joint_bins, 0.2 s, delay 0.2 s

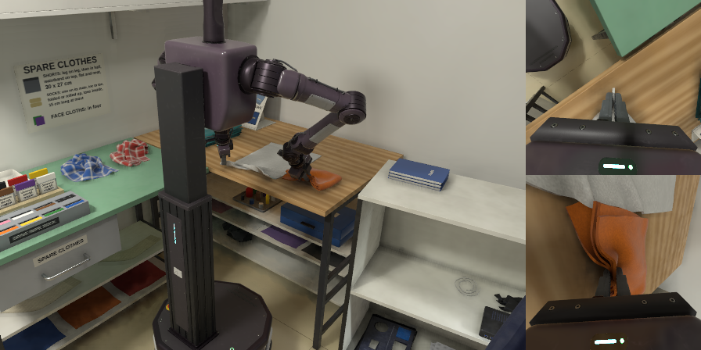R joints 67 41 -126 106 -3 -58 29, 456 -146 830, 64 0 -77, 77 0 64, 9. L joints 39 54 -85 117 -68 -61 107, 321 231 836, 25 22 -94, 54 77 33, 4. Torso joints 837. Base. Camera -1002 -1077 1661, 70 57 -43, 64 -77 2

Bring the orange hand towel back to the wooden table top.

128 128 128 128 128 128 128 12 151 118 105 121 117 145 164 5 128 128 128 128
